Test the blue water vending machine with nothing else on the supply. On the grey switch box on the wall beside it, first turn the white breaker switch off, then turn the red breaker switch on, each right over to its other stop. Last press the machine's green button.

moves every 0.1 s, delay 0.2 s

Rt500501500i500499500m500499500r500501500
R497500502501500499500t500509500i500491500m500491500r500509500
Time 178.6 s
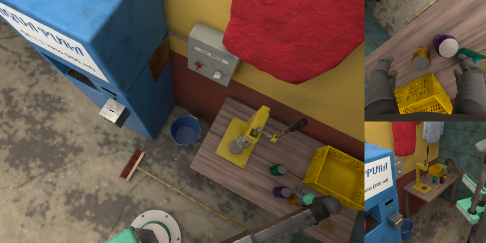C574 R659814230500600500449500586126t518426647i518574647m482574647r482426647e635752220

R492500504502500497500t500512500i500488500m500488500r500512500
R484499507503500494500t500511500i500489500m500489500r500511500
R478498511505500491500t500508499i500490499m500490499r500510499
R469497516508500489500t500506500i500489500m500489500r500511500
R462494520510499487500t500505500i500489500m500489500r500511500
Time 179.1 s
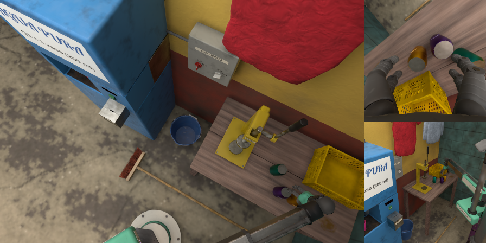C574 R652813233509599505449500586104t518439647i518560647m482560647r482440647e624752220

R457492522511499486500t500506500i500488500m500488500r500512500
R455489524511500486500t500507500i500489500m500489500r500511500
R454487523511500487500t500508500i500489500m500489500r500511500
R454486523511499489500t500508500i500488500m500488500r500512500
R455486522511499490500t500509500i500488500m500488500r500512500
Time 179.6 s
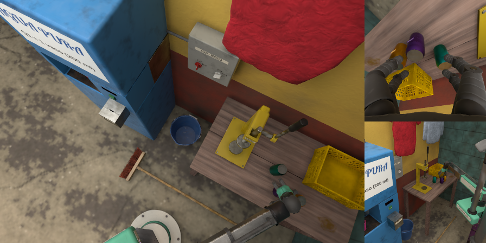C574 R632809245531592522448497585081t518448647i518545647m482545647r482455647e595752219

R455486522511500491500t500509500i500488500m500488500r500512500
R454486522510500492500t500509500i500495500m500495500r500505500
R455486522510499494500t500511500i500495500m500495500r500505500
R456486522510499495500t500512500
R456487523510500495500t500504499i500491498m500491498r500509498
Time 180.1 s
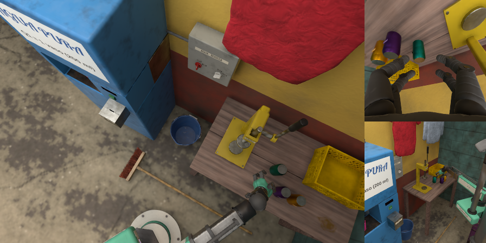C574 R604800259547578542446488583052t518463647i518531647m482531647r482469647e555752219

R455487525510500496500t500513496i500477493m500477493r500523493
R456488526509500498500t500505499i500494499m500494499r500506499
R458489528509500499500t500514497i500487496m500487496r500513496
R460489530509500500500t500496502i500513503m500513503r500487503
R462490532509501500500t500495502
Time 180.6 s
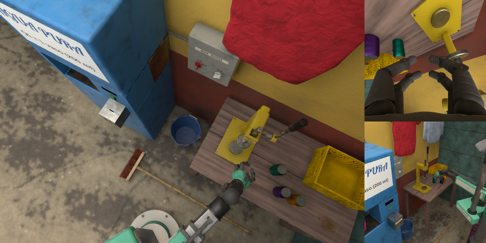C574 R582793272552567553446478581024t518476645i518516644m482516644r482484644e534752221

R464491535509501501500i500513503m500513503r500487503
R466491539509501502500
R470491541510501503500
R474491543510501503500
R477491545509501503500
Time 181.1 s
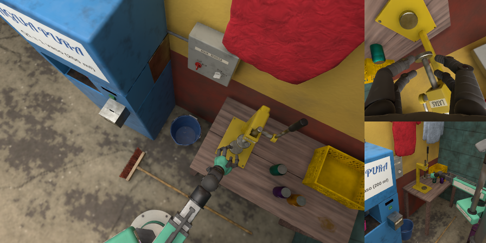C574 R560787294552557564449461577039t518472647i518528646m482528646r482472646e513752235

R480490547510501503500
R484489548510501503500
R488489549510501503500
R490488549511501503500
R492486549512501503500
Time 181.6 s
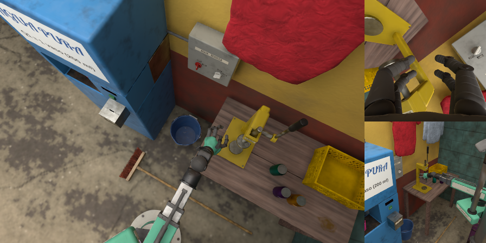C574 R550781321551548572453445569040t518472647i518528646m482528646r482472646e507752255

R494485549512501503500
R496484549512500503500
R497483549512500502500
R498481547512500502500
R498480547513500502500
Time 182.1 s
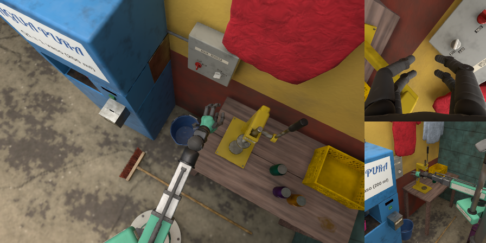C574 R547773349550534580458428556040t518472647i518528646m482528646r482472646e506752277

R498480544513500502500
R499482539512499501500
R499484531510499501500
R499487524508500501500
R499490517506500501500
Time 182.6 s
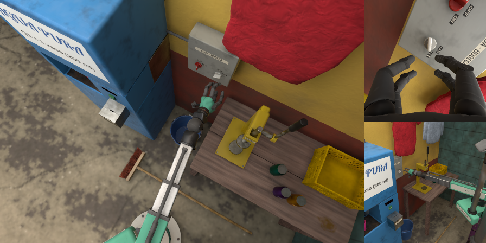C574 R546762372548517586461417538040t518472647i518528646m482528646r482472646e507752296

R500494511504500500500
R500497505
hold
R500499500
hold
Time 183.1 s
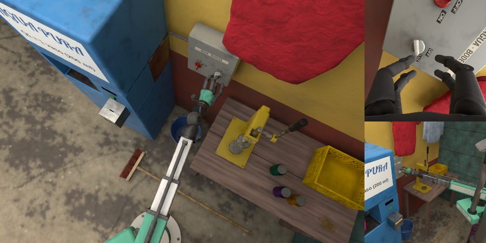C574 R545759377548512587461414533040t518472647i518528646m482528646r482472646e507752301

hold
hold
R501503500e501503499
R500510500e501510499
R500518500e501517499
R500521500e501521499
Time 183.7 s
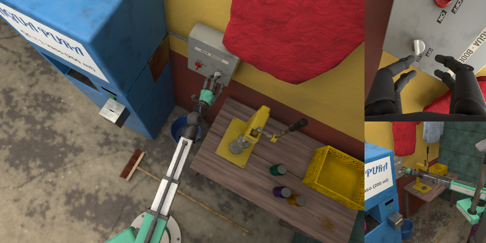C574 R545761377548511587461414533040t518472647i518528646m482528646r482472646e507754301

R500519500e501520500
R500513500e501513500
hold
hold
hold
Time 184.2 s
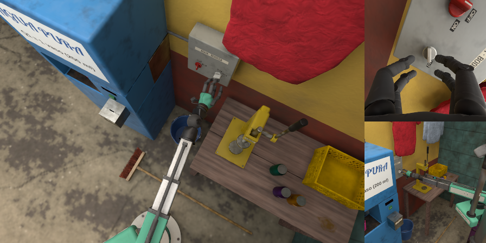C574 R545769377548511587461414533040t518472647i518528646m482528646r482472646e507762301

hold
R499500504t500503500i500498500m500498500r500502500
R498500508t500505500i500496500m500496500r500504500
R498501512t500505500
R499500514t500505500i500496500m500496500r500504500
R501500514t500505500i500496500m500496500r500504500
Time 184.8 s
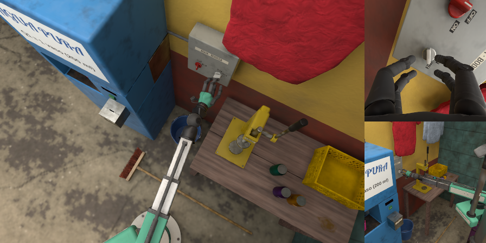C574 R545769380548512587461414533034t518475647i518526646m482526646r482474646e506762304

R502500512500501500500t500505500i500496500m500496500r500504500
R502500509t500505500i500496500m500496500r500504500
R502500507t500505500i500496500m500496500r500504500
R502500504t500505500i500496500m500496500r500504500
R502500502t500505500i500496500m500496500r500504500
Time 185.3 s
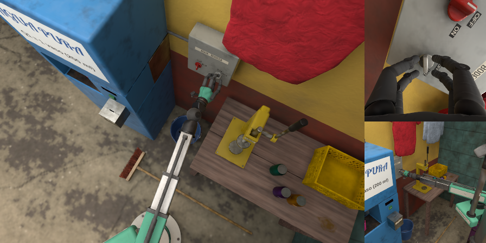C574 R546769386549512586461414534023t518482647i518521646m482521646r482479646e507762309

Rt500505500i500496500m500496500r500504500
Rt500505500i500496500m500496500r500504500
Rt500500499i500496500m500496500r500504500
Rt500499499i500496500m500496500r500504500
Ri500496500m500496500r500504500
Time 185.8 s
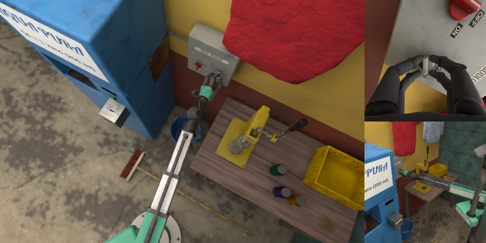C574 R546769387549512586461414534010t518489647i518515646m482515646r482485646e507762310

R500500500500499499500i500496500m500496500r500504500
R500500500496499494500t500499500i500498500m500498500r500499500
R500500500492498486500t500510496i500485493m500485493r500515493
R500500500487497477500t500521490i500470483m500471483r500530483
R500501500483496470500t500528483i500461472m500462473r500540472
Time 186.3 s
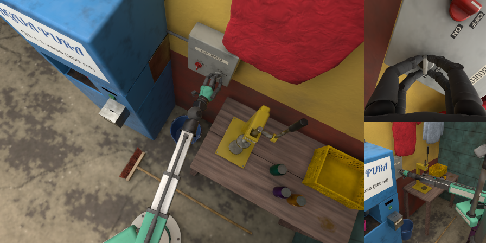C574 R546769387549512586458417535009t518487646i518512647m482511647r482488647e508762310

R500500500481496466500t500526485r500539474
R500500499480495465500t500525485r500537475
R500501499481495467500
R500500499483496470500t500524485
R500501499487497477500m500463475
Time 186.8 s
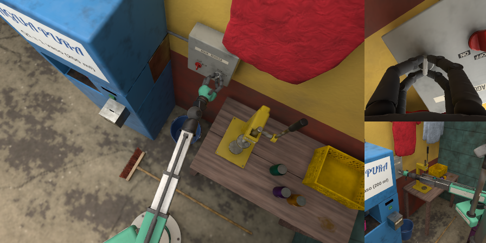C574 R546769387549511587420467550003t518491645i518510646m482509645r482490645e508762310

R500501499490498484500
R500501499495499492500
hold
R500501499499500499500
hold
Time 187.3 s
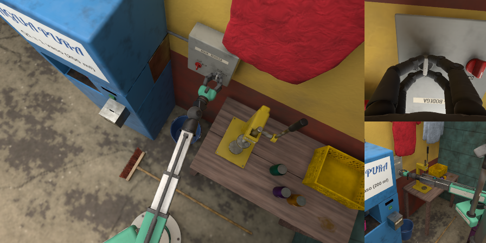C574 R546769387549511587413509548003t519492644i518512646m482508645r482489645e508762310

hold
R499501498500500501500t499517491i500468482m500472483r500530484
R499501498501500503500t500506498i500488496m500489496r500511496
R498501496502501505500t500499500i500501500m500501500r500499500
R496501493502501505500t500498500i500502500m500501500r500498500
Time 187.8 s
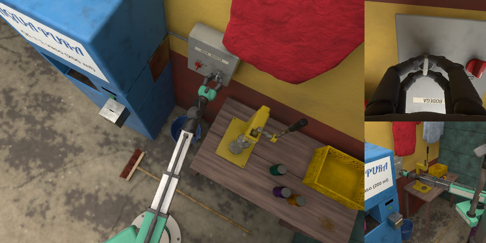C574 R546769387549511587413508548004t519492644i518512646m482509645r482489645e508762310

R492501489502501504500t500498499i500503499m500502499r500497500
R487501486501500503500t500497499i500504499m500502499r500496500
R480501491501500502500t500487501i500512500m500513500r500487501
R475501498t500485502i500513500m500515501r500486501
R468501506t500487502m500513501
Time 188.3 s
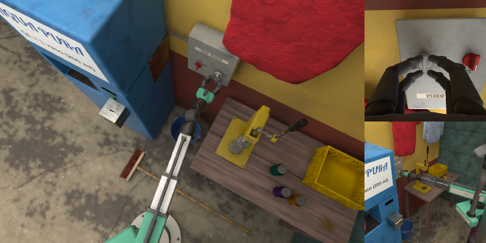C574 R542769383549512587413500549012t519488644i518516646m482513645r482486646e502762306

R463500514
R461500520
R464501522t500498500m500502500r500499500
R472500519
R481500514
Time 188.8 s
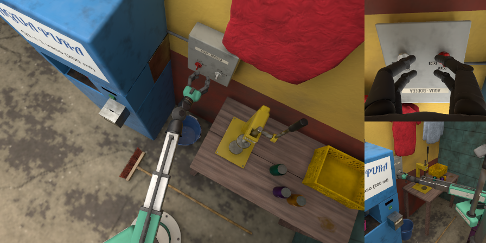C574 R523769389549512586413500549038t519473647i518528646m482527646r482473647e485762313

R491500507
hold
hold
R501500502t500504500i500496500m500496500r500504500
R503500506t500505500r500505500
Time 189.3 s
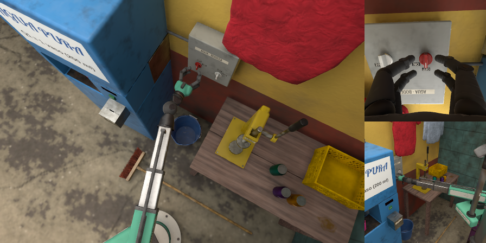C574 R516769394549512586413500549040t519472647i518528646m482528646r482472647e481762316

R505500509i500496500m500495500r500505500
R506500511t500505500i500496500m500495500r500505500
R506500511t500505500i500496500m500496500r500505500
R505500510t500505500i500496500m500496500r500505500
R504500508t500505500i500496500m500496500r500505500
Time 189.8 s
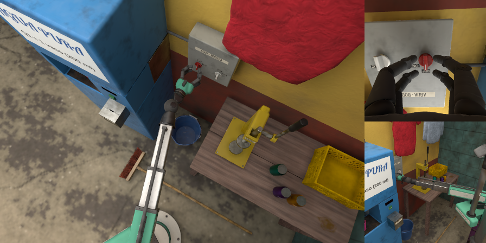C574 R518769397549511586413500549030t519477647i518524646m482523646r482477647e483762320

R504500506t500505500i500496500m500496500r500505500
R503500503t500505500i500496500m500496500r500505500
R502500502t500505500i500496500m500496500r500505500
Rt500505500i500496500m500496500r500505500
Rt500505500i500496500m500496500r500505500
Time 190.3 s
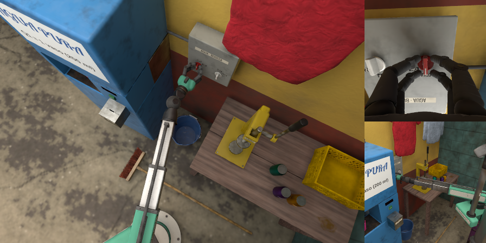C574 R520769401549511586413500549017t519485647i518518646m482518646r482485647e485762324

Rt500505500i500496500m500496500r500505500
Rt499500500i500496500m500496500r500505500
Ri500499500m500500501r500500499
R499500501501500501500t500512494i500485493m500485493r500516492
R500500501504500506500t500524488i500471484m500470483r500531482
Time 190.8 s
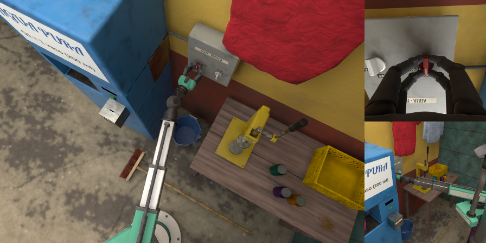C574 R520769402549511586413500549008t519490647i518514647m482513647r482490647e485762324

R500500500508501514500t500531481i500462474m500461473r500540471
R499500500513503523500i500463475r500539472
R498500500517504530500t500528482r500538473
R498500500519504534500
R498500500520505535500m500463475
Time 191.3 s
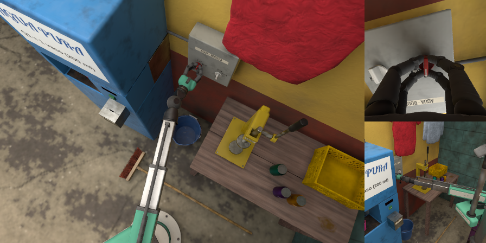C574 R520769402549512587417476550003t518492646i518511645m482511646r482492646e485762324

R498499500519505534500
R498499500518504530500
R498499499514503523500i500464477
R498499499510503516500
R498499500506502509500
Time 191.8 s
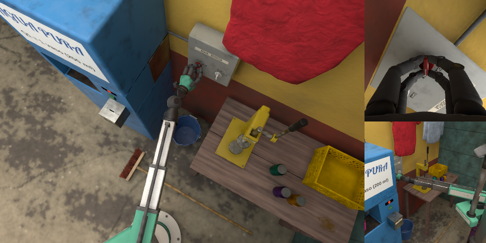C574 R520769402548512587455418536003t518492646i518511644m482511645r482491646e485762324

Ri500467479m500461474
hold
hold
R498499499500501499500t501516492i500482492m500478490r500520489
R498499498500501498500t500499500i500499500m500499500r500501500
R497499496499501497500t500498500i500501500m500501500r500499500
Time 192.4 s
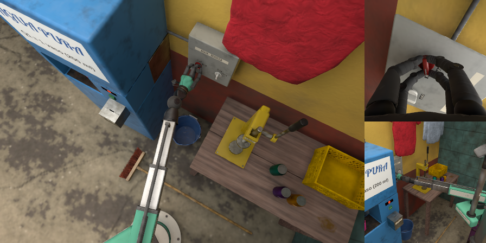C574 R520769402548512587468410530003t518490646i518509644m482512646r482493646e486762324

R495499492499501496500t500497500i500502500m500503500r500498499
R491499486499500497500t500497499i500502499m500503499r500498498
R488500480498500498500t500492500i500508500m500508500r500490499
R484506476495500497500t500490500i500512501m500510500r500486500
R479512474491500497500i500510502m500507501r500488501
